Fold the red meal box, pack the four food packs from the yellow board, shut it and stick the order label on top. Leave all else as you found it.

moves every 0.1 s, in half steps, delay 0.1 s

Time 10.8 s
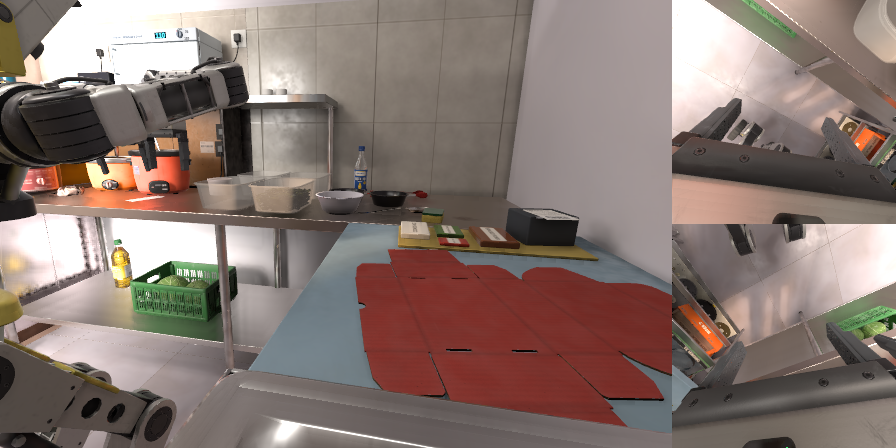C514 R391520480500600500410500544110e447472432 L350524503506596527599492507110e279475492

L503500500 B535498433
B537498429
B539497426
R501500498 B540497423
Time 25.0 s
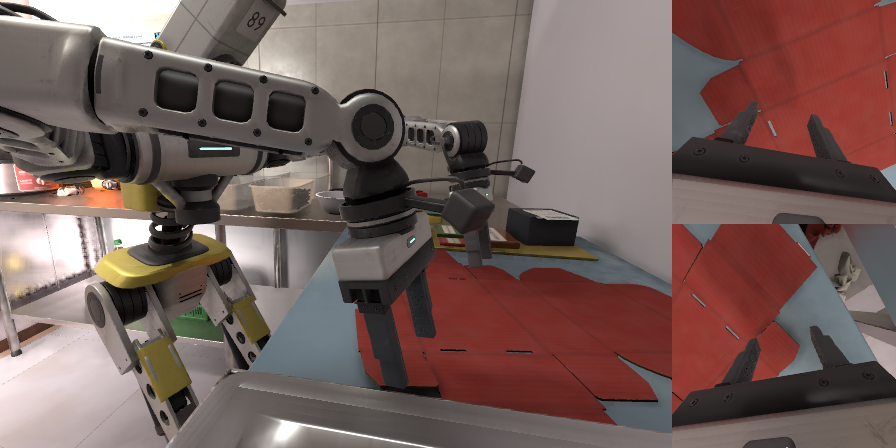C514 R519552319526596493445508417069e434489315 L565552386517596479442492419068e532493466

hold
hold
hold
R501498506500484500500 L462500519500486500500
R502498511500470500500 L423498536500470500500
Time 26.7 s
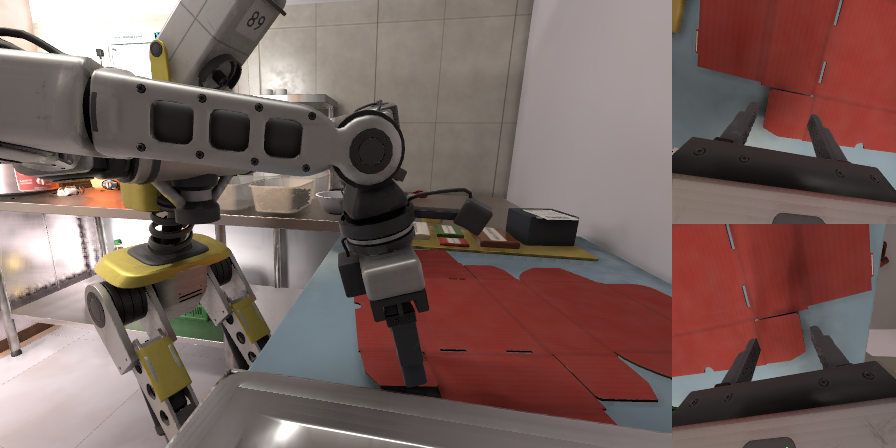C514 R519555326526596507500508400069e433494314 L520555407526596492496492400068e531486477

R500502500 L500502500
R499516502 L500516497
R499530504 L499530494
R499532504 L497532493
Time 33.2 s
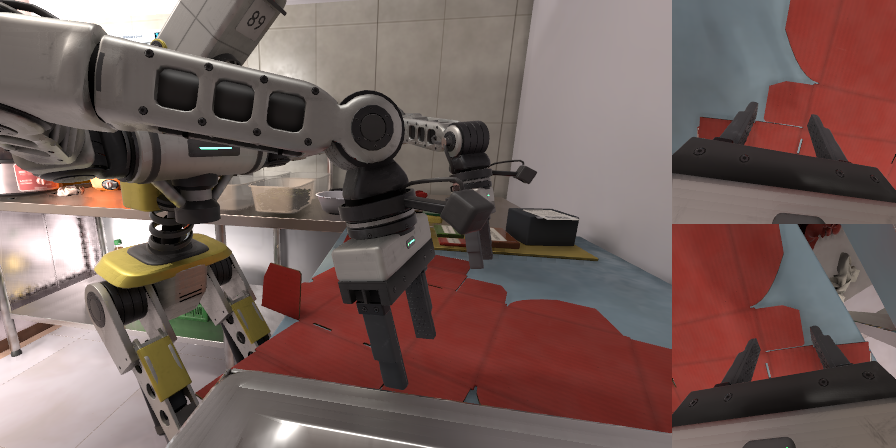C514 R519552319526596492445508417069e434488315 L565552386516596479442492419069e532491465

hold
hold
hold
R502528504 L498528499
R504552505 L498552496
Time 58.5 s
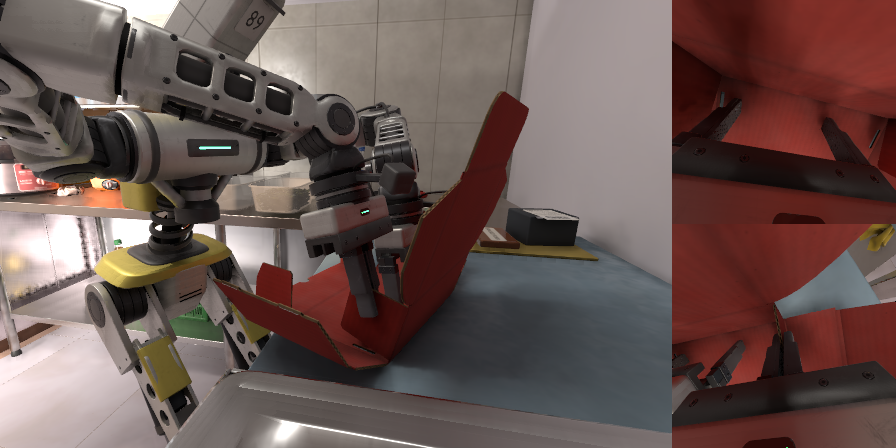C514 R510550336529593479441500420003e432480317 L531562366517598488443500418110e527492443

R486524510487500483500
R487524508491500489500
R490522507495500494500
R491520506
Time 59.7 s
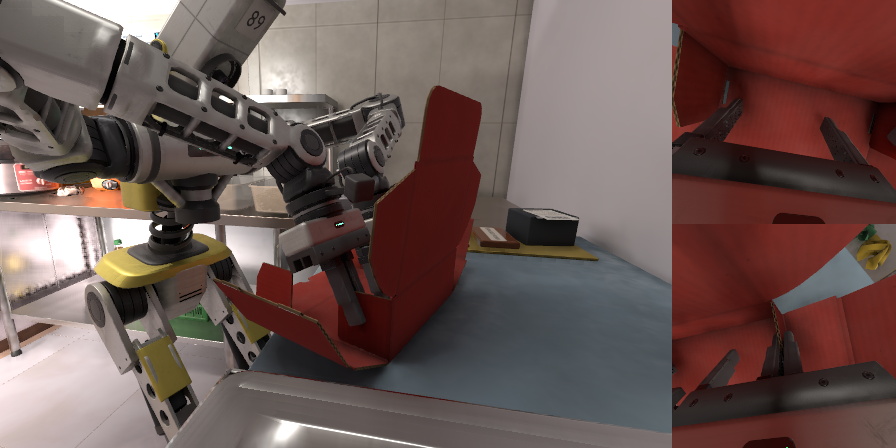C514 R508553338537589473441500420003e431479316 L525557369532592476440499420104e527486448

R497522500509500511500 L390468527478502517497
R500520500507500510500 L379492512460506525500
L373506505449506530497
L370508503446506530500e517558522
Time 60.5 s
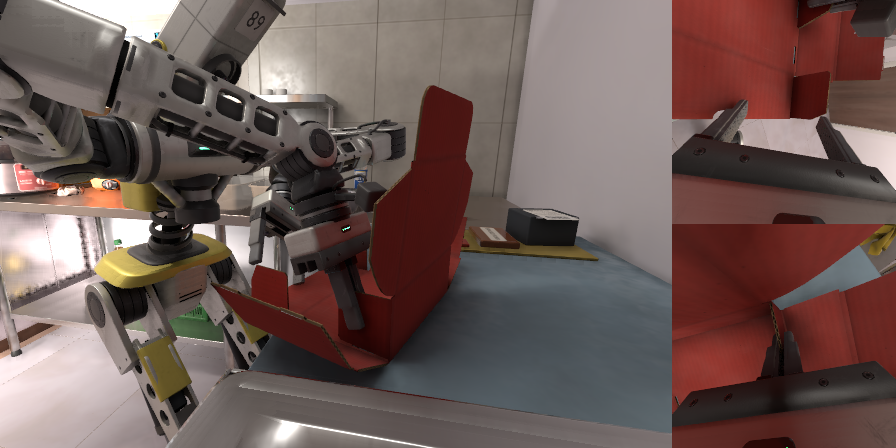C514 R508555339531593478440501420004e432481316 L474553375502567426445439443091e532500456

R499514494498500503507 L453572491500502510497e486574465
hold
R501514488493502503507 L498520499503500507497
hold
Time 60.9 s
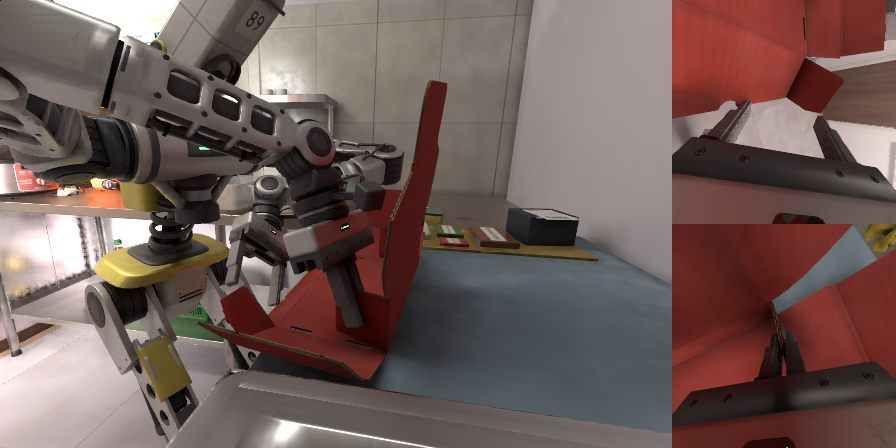C514 R507555340532593480441502419007e431481316 L466562373500564424445436446082e529513448

L501514498504500505497
L501514498
L501512498502500504497
hold
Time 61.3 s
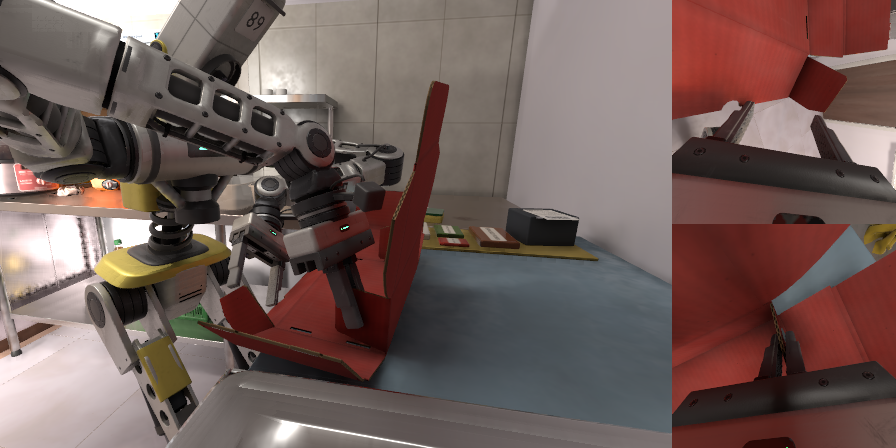C514 R507555339532592479441502419007e431481316 L466562373499565424446436446074e529514448

R499512492498502503500 L502510497503500502497
hold
R500512493498502503507 L504510498502500501497
hold
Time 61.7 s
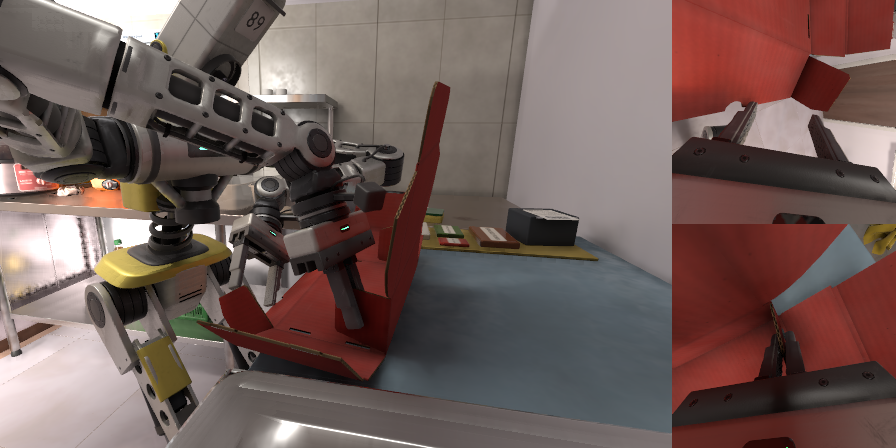C514 R507555339532592479441502419006e431481316 L466563373499565424446436446067e529514448

L504508498502500501497
R497512493498502503507
L504508498502498501497
R497512493498502503507
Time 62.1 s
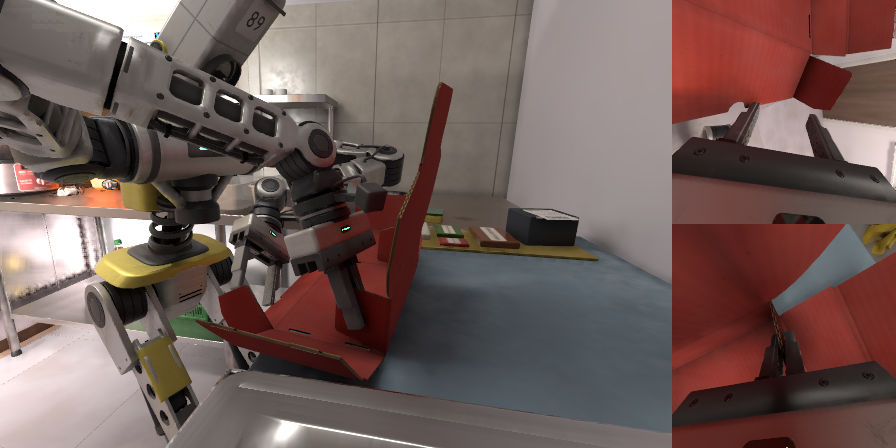C514 R508555339532592479441502419006e431481316 L466563373499565424447435445060e529514448

L505508496502500501497
hold
R498510496498500503507 L505506496501500498497
hold
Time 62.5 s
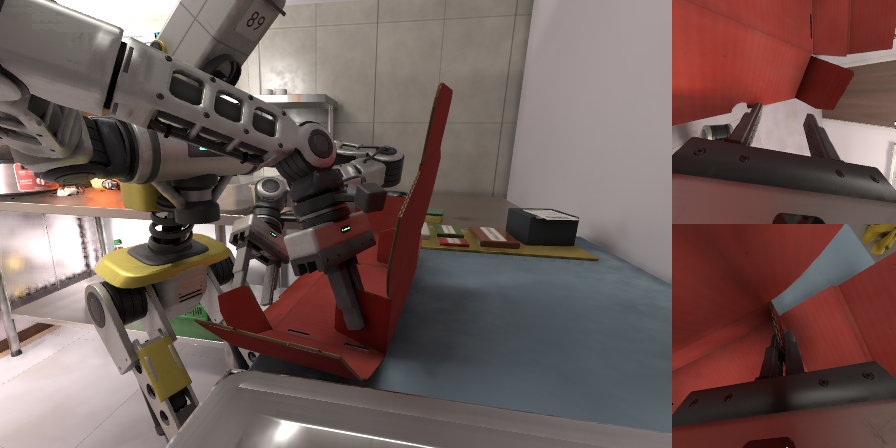C514 R508555339532592479441502419005e431481316 L466563373498565424447435445054e529514449

L505506496500500500497
R498510496498502503507
L507506497501500498497
hold
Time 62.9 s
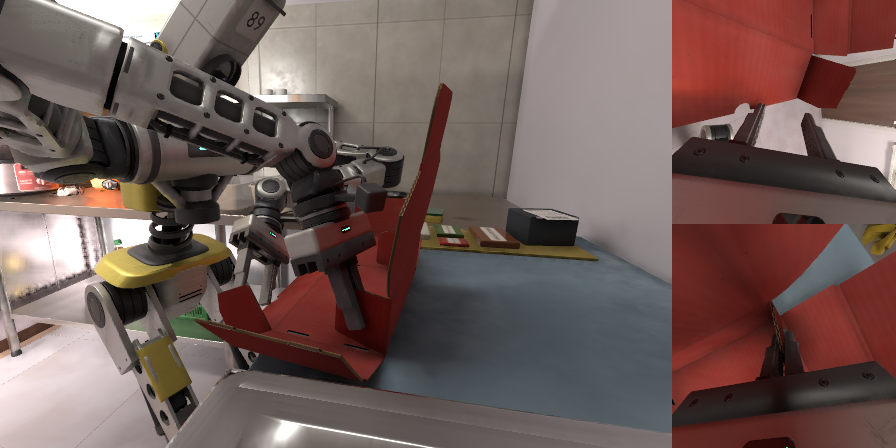C514 R508555339532592479441502420004e431481316 L466563373498565424447435446047e529515449

R498510496498500503507 L507504497501500498497
hold
L505504496501498498497
R497510498498500503507
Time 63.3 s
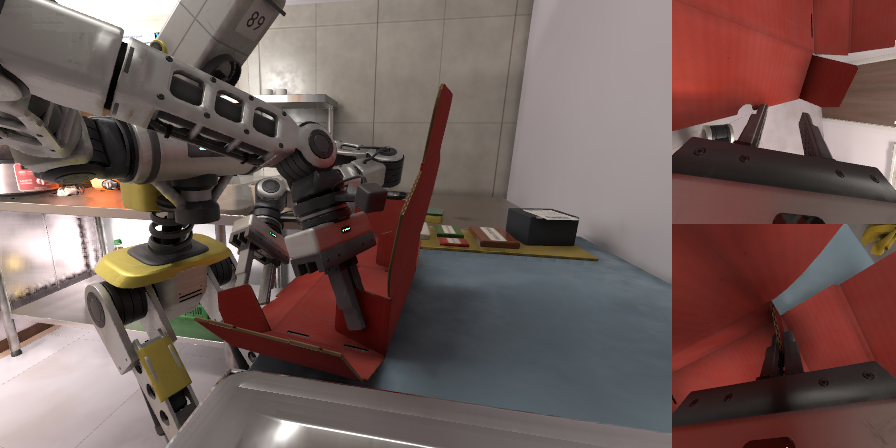C514 R508555339532592479441502419004e431481316 L466563373498565424447435446040e529515449

L505506496503500500497
hold
R497510498499502504507 L505504496500500500497
hold
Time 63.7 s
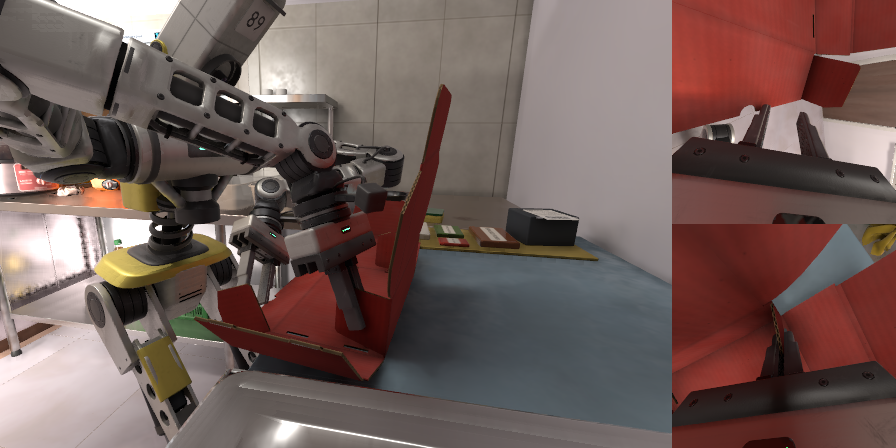C514 R508555339532592479441502420003e431481316 L466563373498565424447435445034e529515449

R497510498498500503500 L506504499501500498497
hold
R497510498498500503507 L504502498500500500497
hold
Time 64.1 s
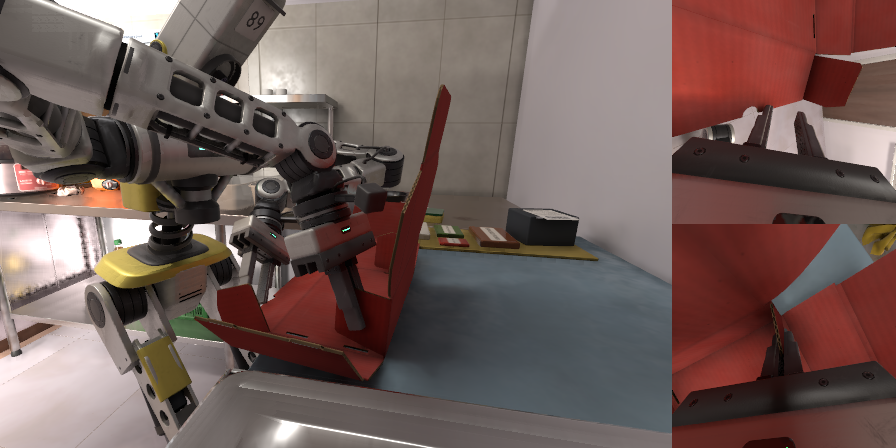C514 R508555339532592478441502419003e431481316 L466564373498565424447435445028e529515449

L504502498501498498497
hold
L504502498500500500497
hold
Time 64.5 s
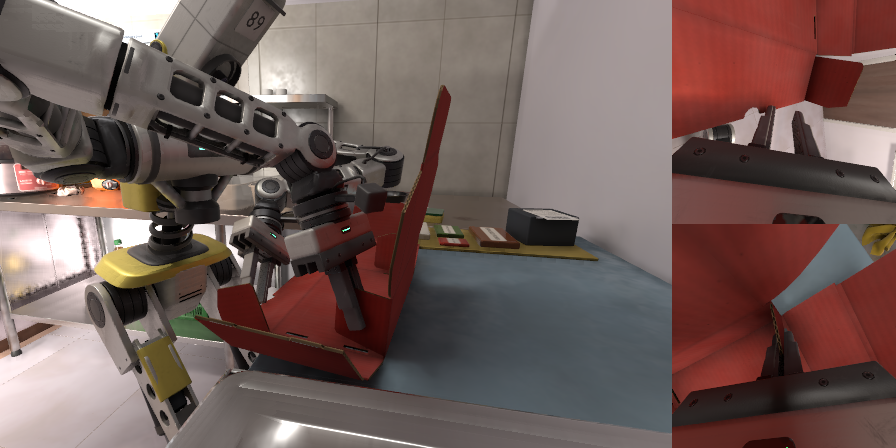C514 R508555339532592478441501419003e431481316 L466564373498566425447435445021e529515449

L501502498498500499497
hold
L501502498500500500497
hold
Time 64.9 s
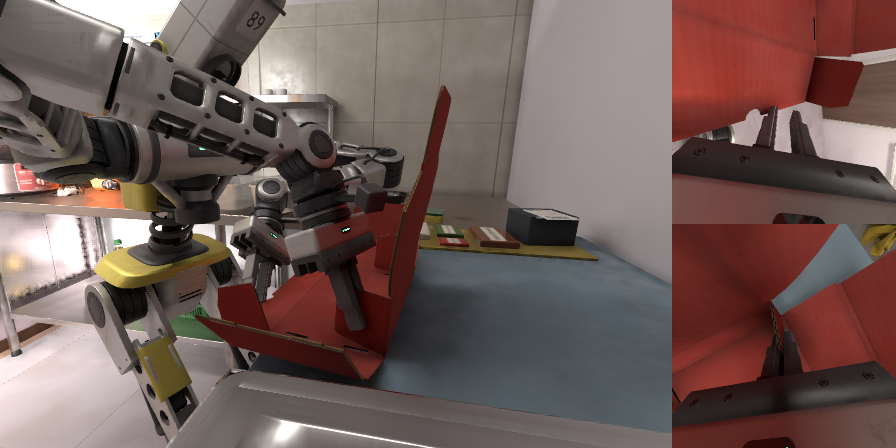C514 R508555339532592478441501419003e432481316 L466564373499565424447435445015e529515449

L501500498500500500497
hold
L501500498500500500497
hold
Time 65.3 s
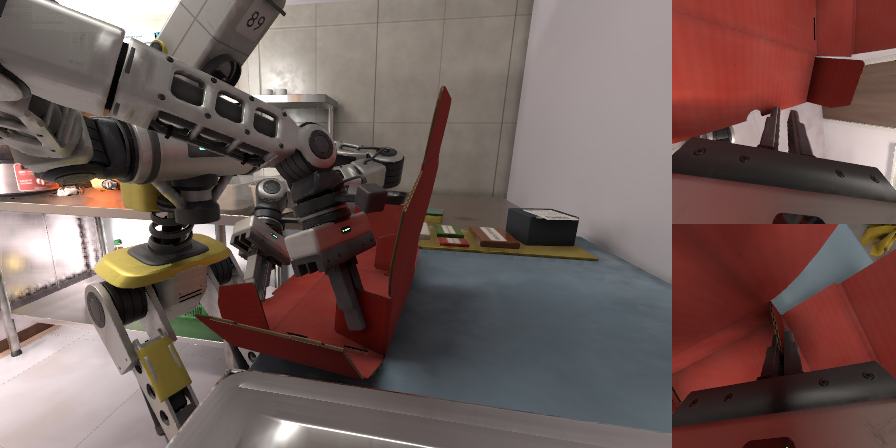C514 R508555339532592478441501419003e432481316 L467564373499565424447435445008e529515449

R497510498500502503507 L500502500500500500497
hold
hold
R497510498500500503504 L515470493505498496500e500458490
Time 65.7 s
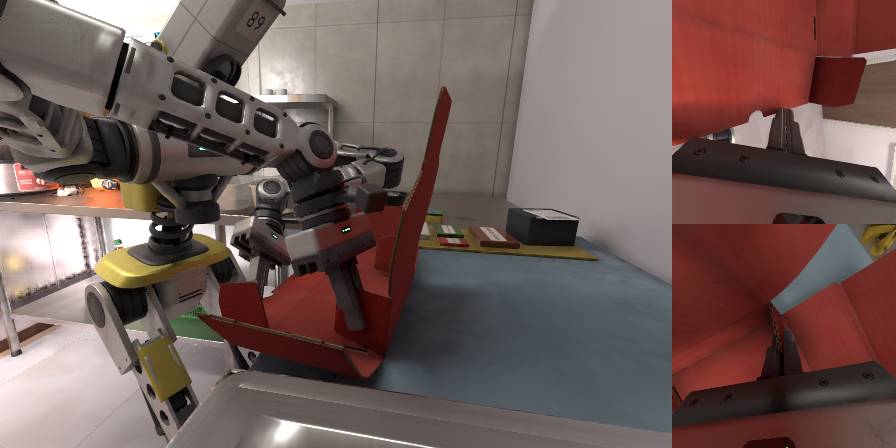C514 R508555339532592478441501420003e432481316 L467564373499565424447435445000e529515449

L531442488510492493500e502422484
Re503506500 L550446482519486484500e496412475
L568466477527480475500e484420464
L579482473529478474500e483432468
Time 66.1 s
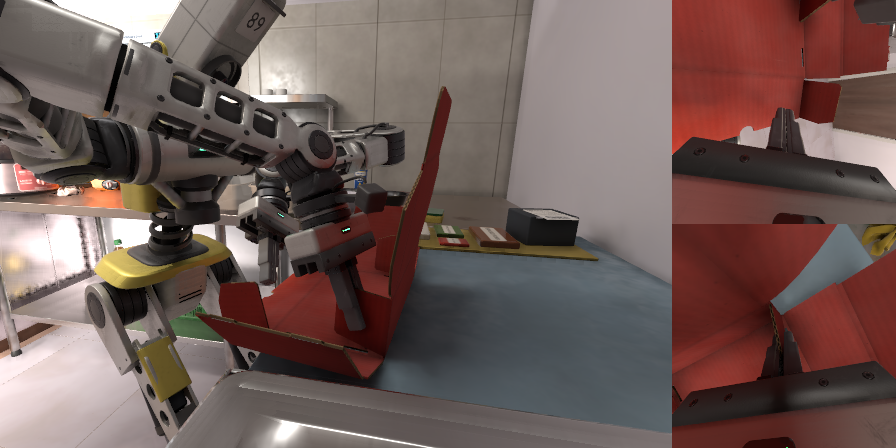C514 R508555339532592478441501419002e431481316 L477553370514574434446450432000e528498444

Re504496505 L575498475525482479500
L561518480517490487500
L543534484506496495500
L523536492
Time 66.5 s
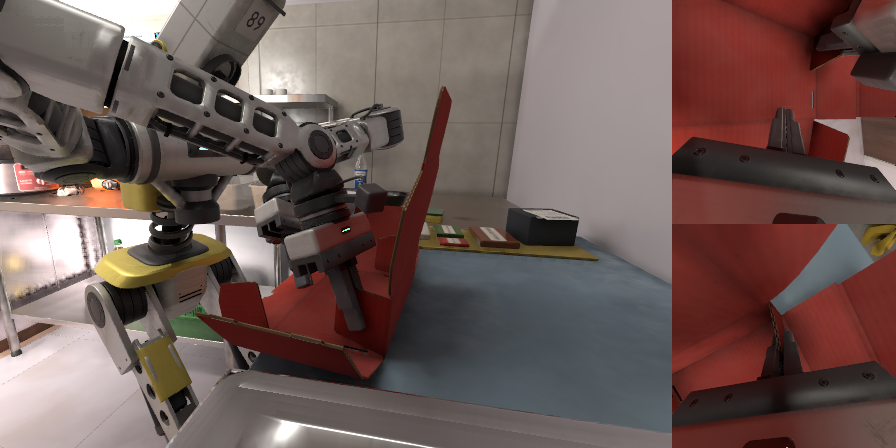C514 R508555339532592478441501419002e431480316 L490557365528579446448465422000e527494441

L507530497
L501518498
L500510500
R500510497 L506508502500504500500
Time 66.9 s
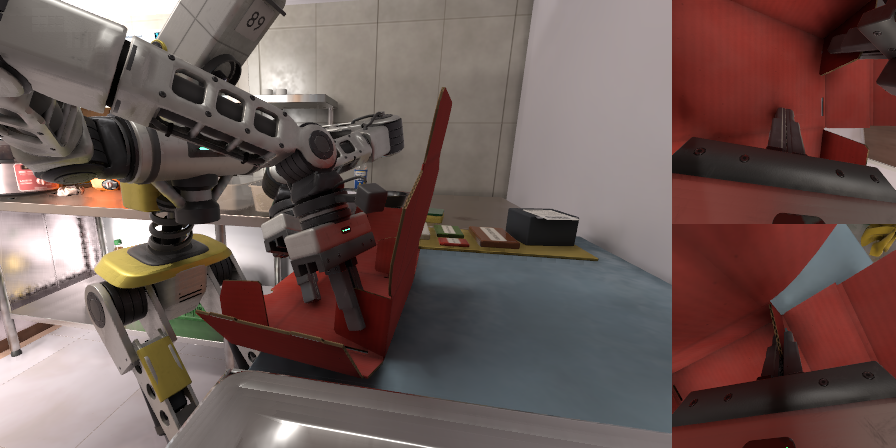C514 R508555339531592478441501419002e432480316 L491560365528579446448465422000e527497441

R504512498502500504500 L515508503500508500500
R507514497 L529508508502512501500
R510516500502498504500 L536506511502516501500
R512518501504496505500 L539506511500518500500e516490553
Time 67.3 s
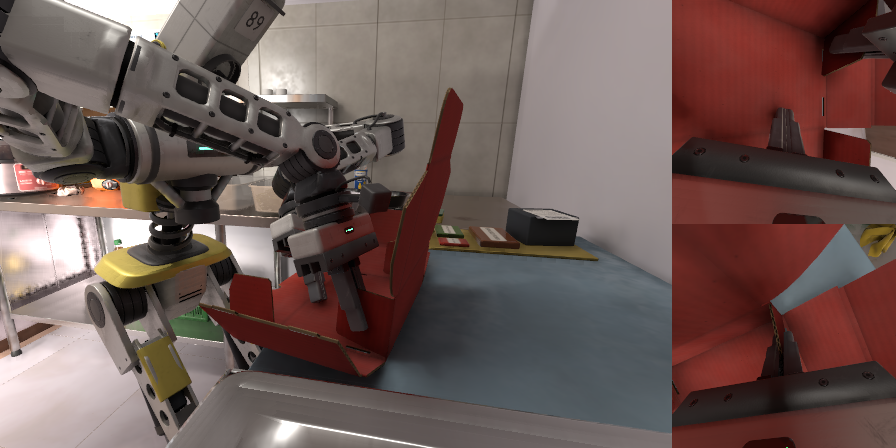C514 R509555338531593477441500419003e433480317 L496560366523579443441465427000e530496449

R513520502 L539506511500518500500
R513520502505496503500 L537506510502516501500
R509518501 L530506509502512501500
R504518501504498505500 L521506505501508498500
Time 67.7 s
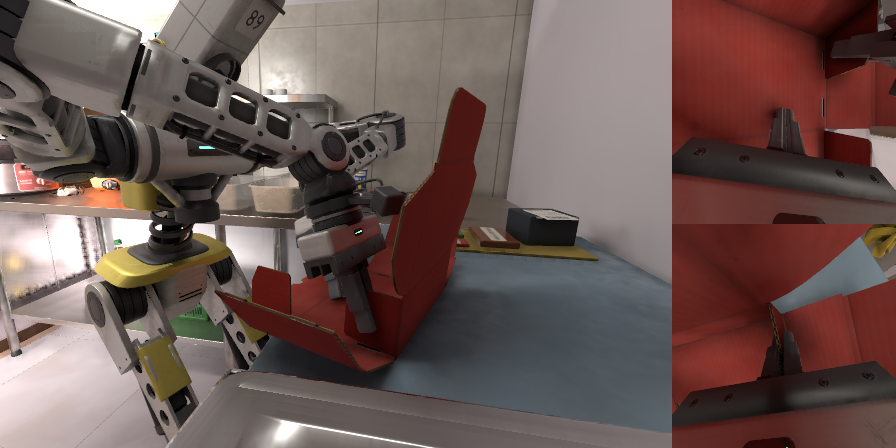C514 R511556338530593479443500418003e435481318 L503560368515579441433464435000e532494458

R504518501 L513506502
hold
hold
hold
R497522500
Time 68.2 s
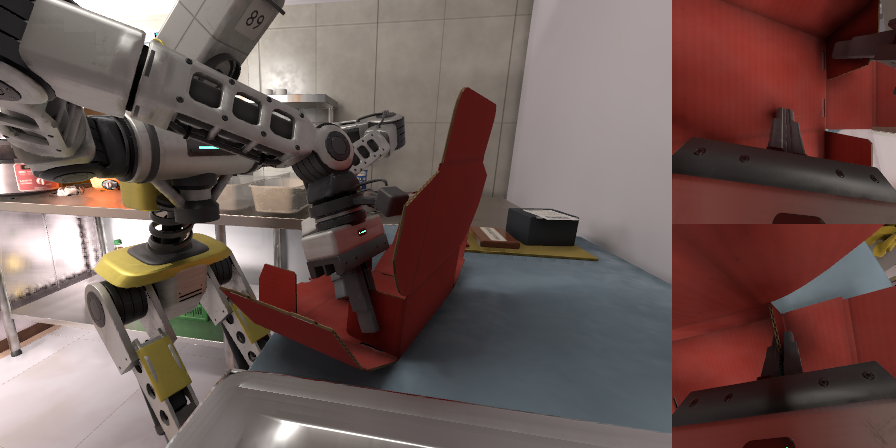C514 R512556338529593479443500418003e435481318 L504560368515579440432465436000e532494459

R496528502504498505500 L504504501
R494530501506498509500 L503498502
R495532504507498510500 L495486504500500503500
L465462507497500505500
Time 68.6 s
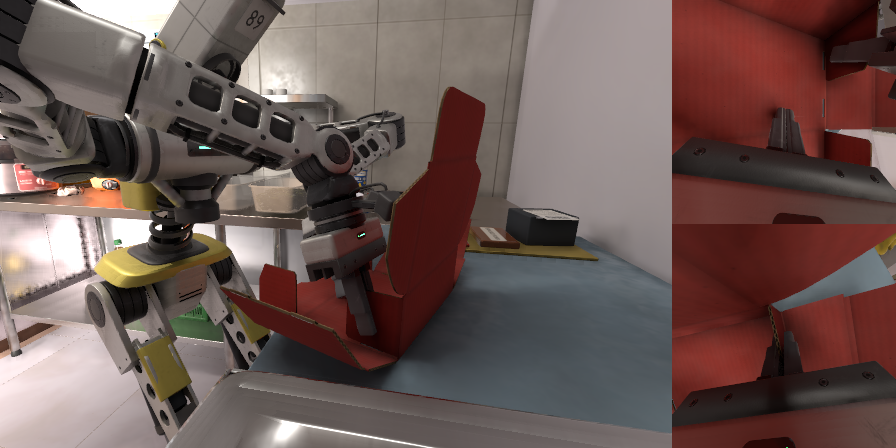C514 R511557339528594481444500417002e435482318 L503559369514579441432464436000e532494460

R497524500 L434444514491498509500e494474498
L408466518483494517500e499506492
L396498519475490529500e507554490
L394518515473492530500e503584475
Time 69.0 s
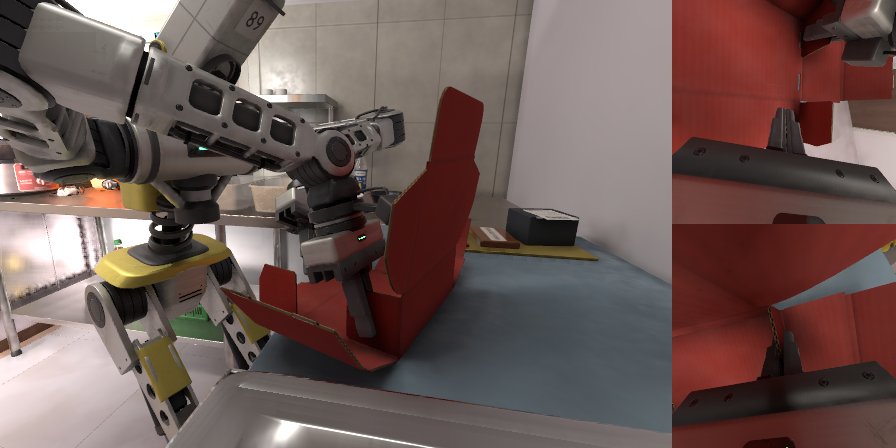C514 R511558339528594482444501417003e435483318 L485552373508572432440448439000e532496459

Re504512498 L398530508478494524500e494594454
L426550497488496513500e488590452
L458562490e483572461
L483546490499500502500e490540480
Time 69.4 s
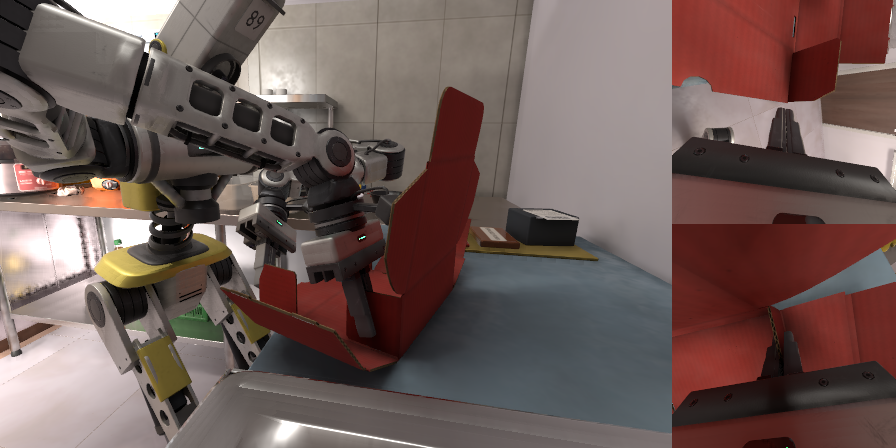C514 R511558339527594482444500417003e435483317 L468562373502565424449436443000e529515449

R498520499
hold
hold
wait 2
L504502498
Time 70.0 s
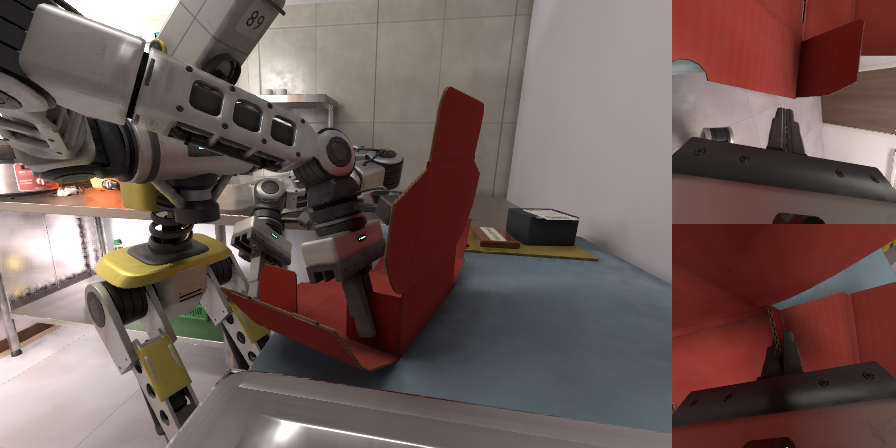C514 R511558339527594482444500417003e435483317 L468564373502565424449435443000e529516449

hold
L504502498
hold
hold
R498520499502500504490 L505510496
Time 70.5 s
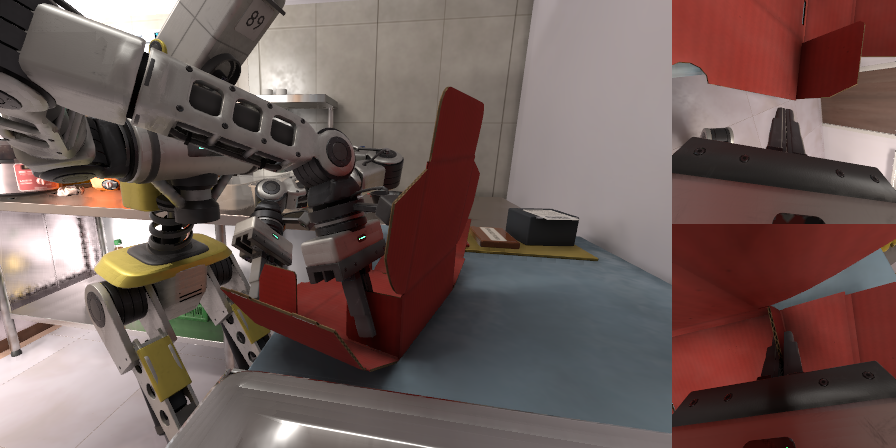C514 R511558339527594482444500417003e435483317 L468564372502565424449435443000e529516449

L509520491
L516522484
L524516480
L522490483e505478503
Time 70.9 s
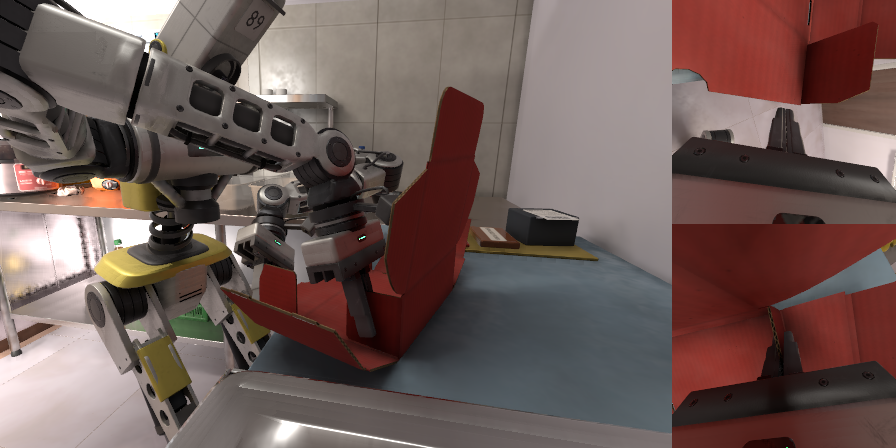C514 R511558339527594482444500417002e435483317 L470567371502565424449435443000e529518450

L517464487e506460499
L515448486497500498500e508458503
L519446484495500497500e505458503
L526448477493504493500e506458509
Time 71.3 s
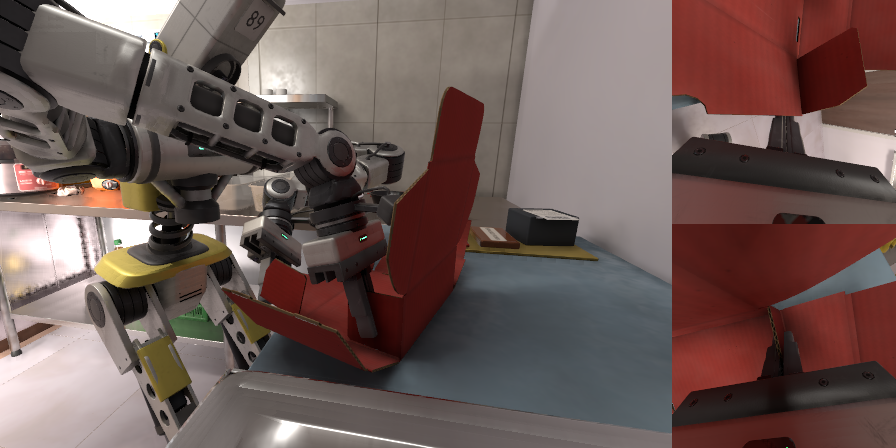C514 R511558339528594481444500417002e435483317 L473560368501565424448435444000e530509451

L530454475491506489500e507466515
L524472483493504493500e503480512
L513490492e501490506
hold
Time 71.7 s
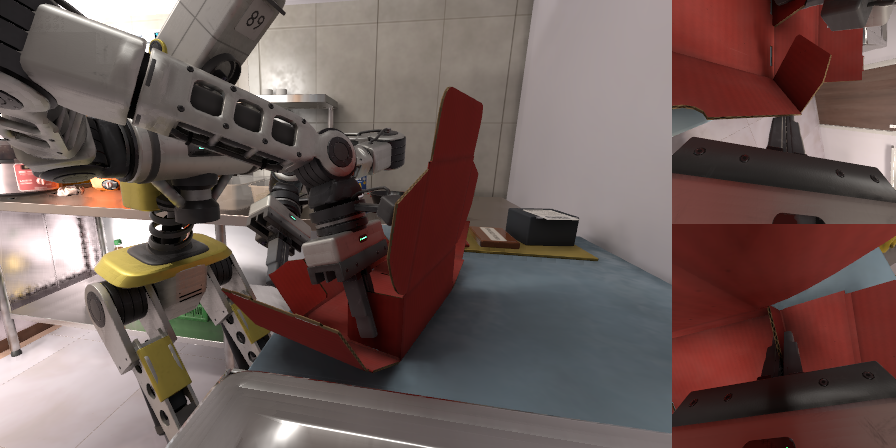C514 R511558339528594481444500417002e435483317 L477552365502561421443436449000e531504453

hold
L514494488499500494500
L523486477497502490500
L530484475495506487500
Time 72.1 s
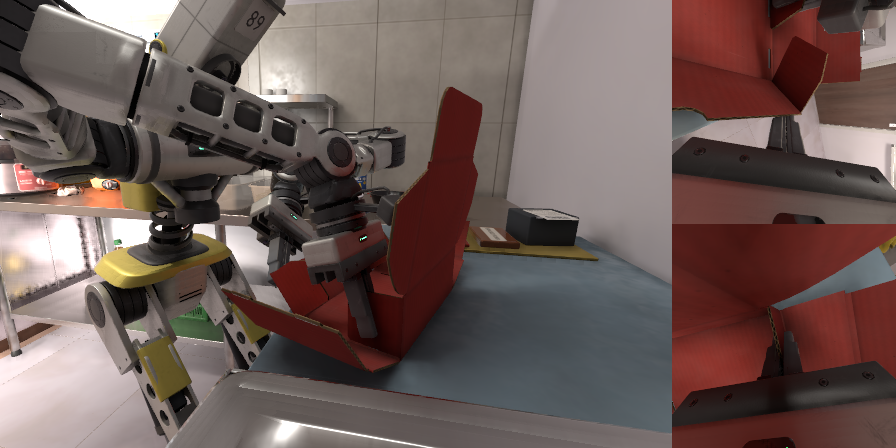C514 R511558339528594481444500417002e435483317 L479551363502561420441437450000e531503453

L533488477494510484500
R497520500502498504500 L532492479497514480500e501474508
R498518499500496500500 L531494480496514478500e499474504
R501516498492498487500 L523498485496508485500
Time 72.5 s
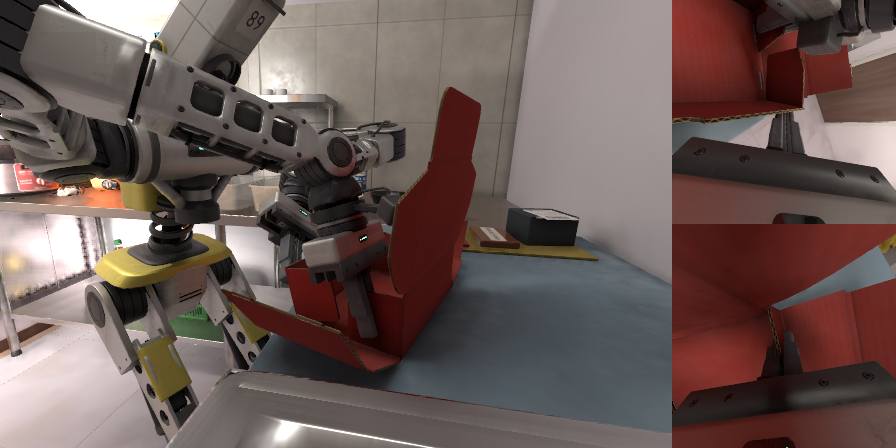C514 R511558339528594481444500417002e435483317 L484549359502558419429444458000e531498454

R502514497481500474500 L516500492
R502512497479500468500
R501510498480498469500
R500512500487498481500
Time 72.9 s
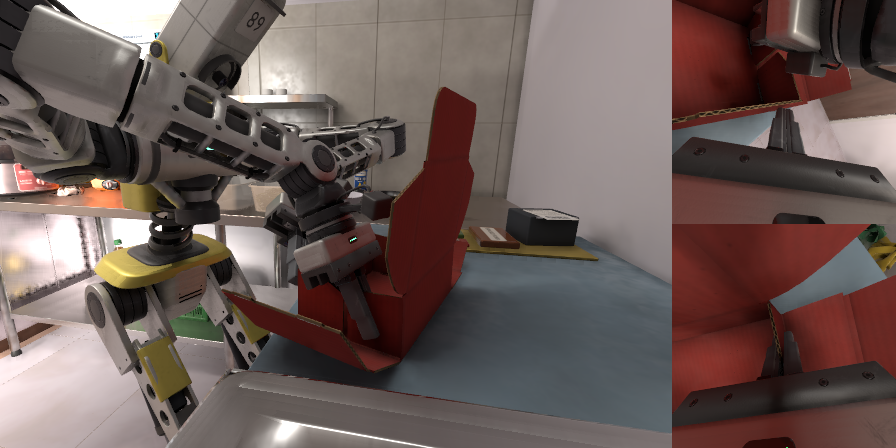C514 R512557338543586472445501417002e433482316 L486549358502557418426446461000e531498455

R500518500 L508500496
Re506504502
hold
hold
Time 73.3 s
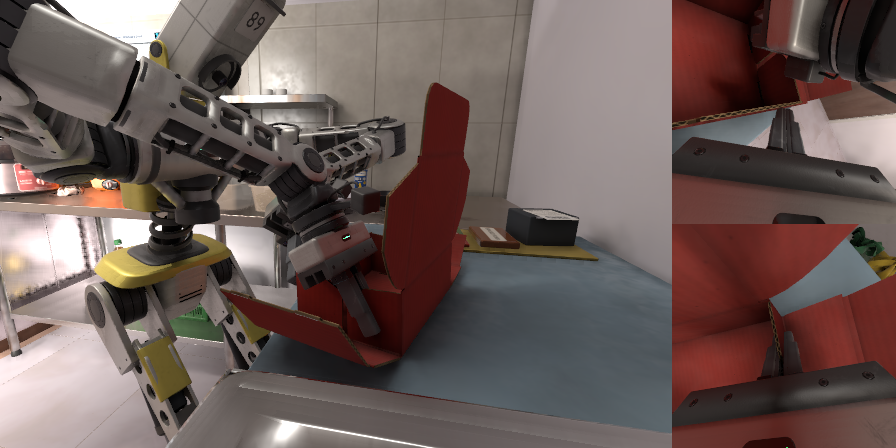C514 R512557338545584471445500416002e433481317 L486549358502557418426446461000e531498455

R500524497495498494500
R501528498498498496500 L506492499
L501454516501498498500
L502416538504496498508e493418537
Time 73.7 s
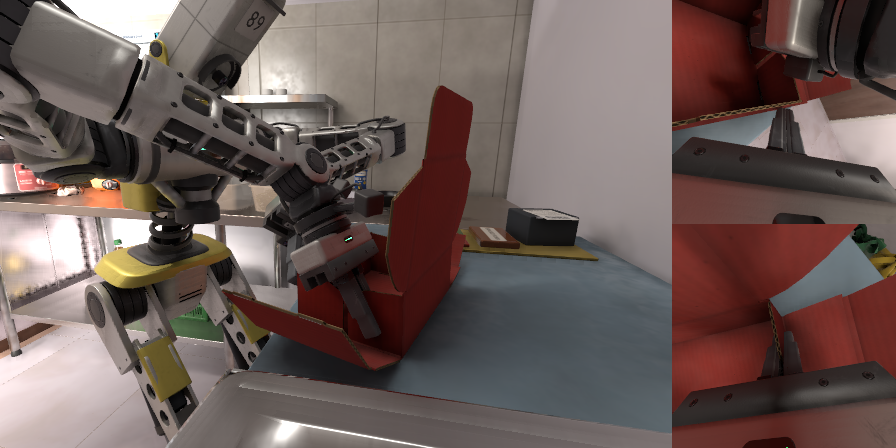C514 R512557338544586473446501416002e433481317 L486547358502557418426446460000e531495456

R498522496 L522424562516494502500e488400568
L553450577528490503508e483408593
L573466587532488503500e477430604
L579474589534488504507e476456603
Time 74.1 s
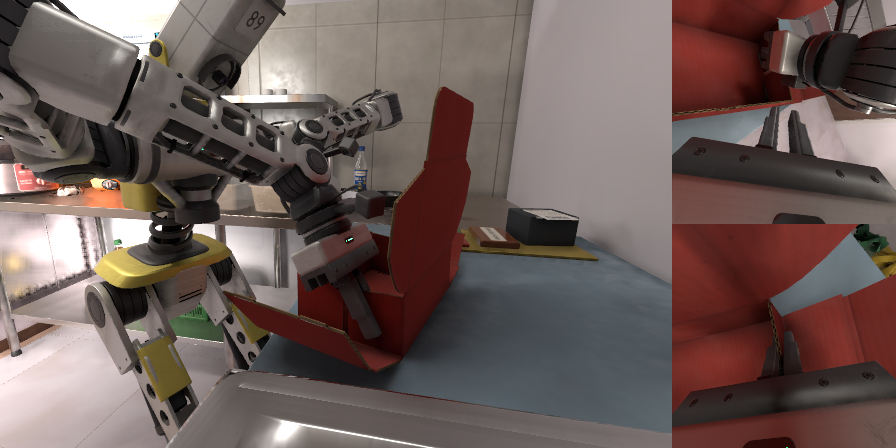C514 R513557338544586473446501416002e433481317 L494532373507568427429452449014e528476475

L582478588534486504500e475478593
L581478590534486504506e477494580
L580478591535488506500e481502568
L582478588535488506508
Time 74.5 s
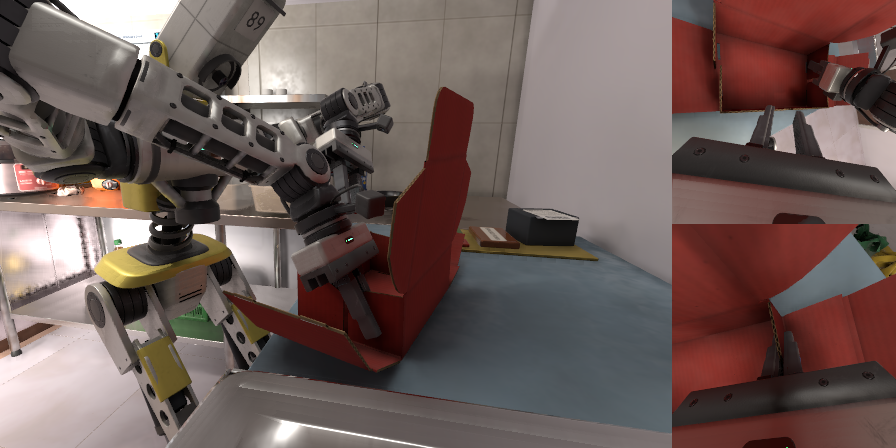C514 R513557338544586473446501416002e433481317 L511527392511583446436464432027e523474493

L590486577528490503500
L601496565520492500509
L609508553514494500500
L613514544508498499506
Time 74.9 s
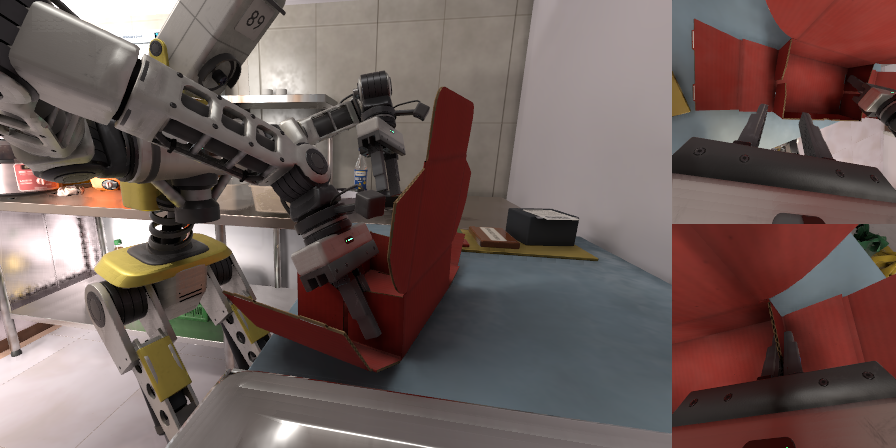C514 R513557338544586473446501416002e433481317 L531524408512592462442476423044e521478501

L609520546507498497500e498520516
L602526553505498496500e497520518
L580530557e493524527
L553534557
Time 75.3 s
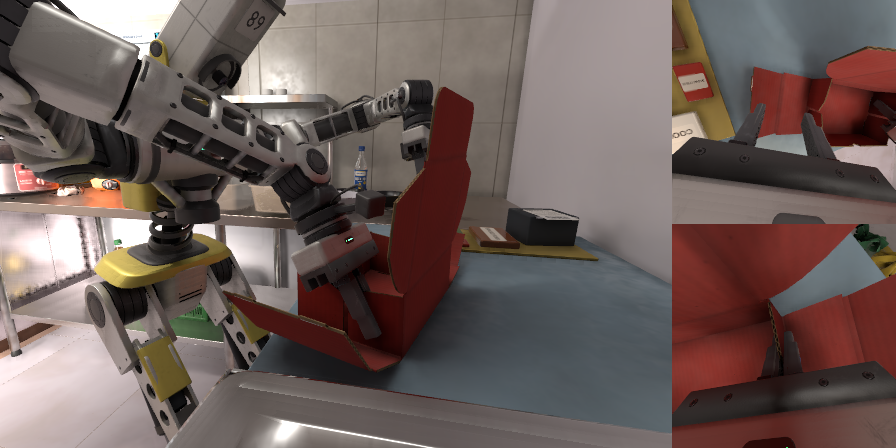C514 R512557338544586473446501416002e433481317 L554528419514593465442479421050e521484506

L526522536
hold
hold
hold
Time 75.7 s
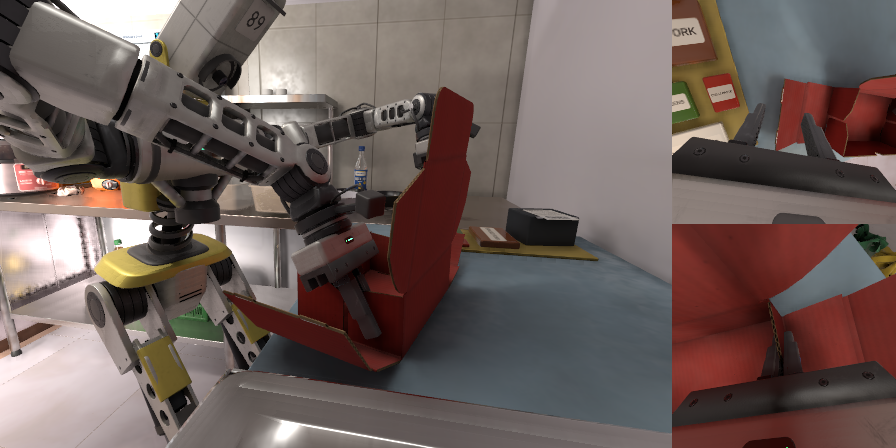C514 R512557338544586473446501416002e433481317 L559532426514593466442480421050e520486509

hold
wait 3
L498500499
hold
hold
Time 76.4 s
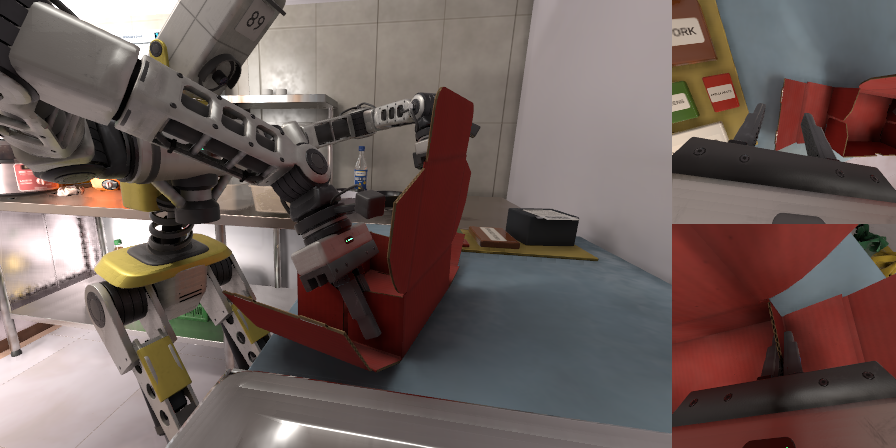C514 R512557338544586473446501416002e433481317 L558532425514593466442480421050e520486509

hold
L480522483513496499511
L462542468521492498514
L463560469518494498500
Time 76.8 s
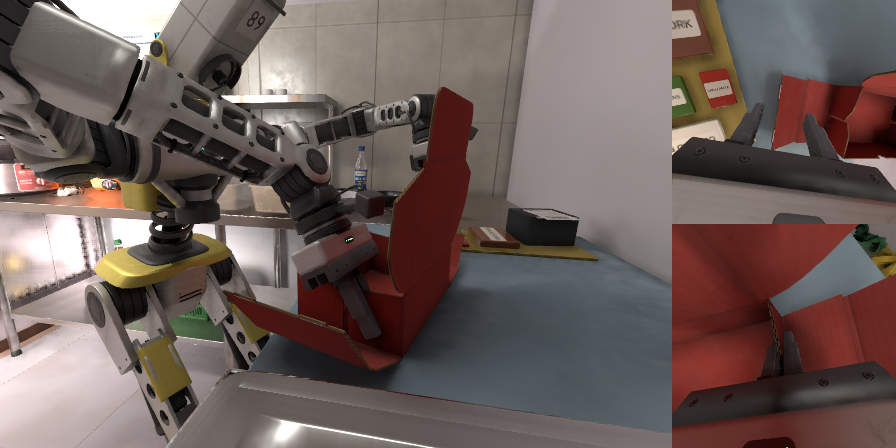C514 R512557339544586473446501416002e433481317 L554536422516595474444487418064e522484504

L477572481510496500500
L490570490
L494558491499500502500
L488530479495502504500
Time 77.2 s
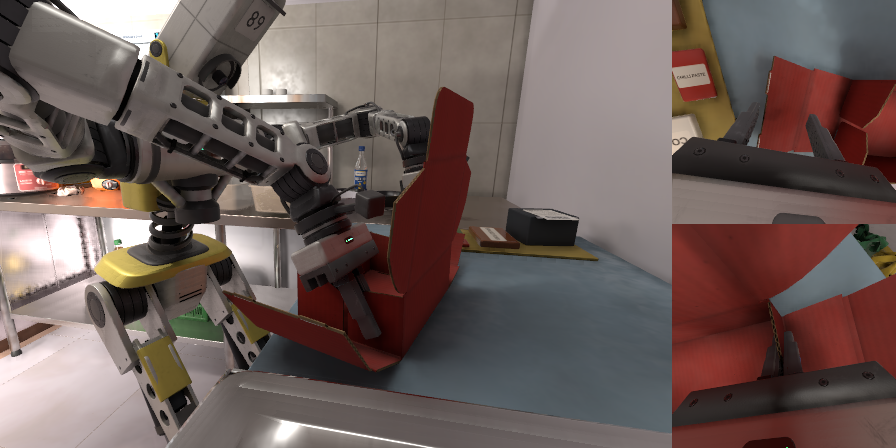C514 R512557339544586473446501416002e433481317 L551550419516596478446490417064e525486500

L479504468493502503500e504492483
L480488466496502502500
L486486475499502502481
L497492488
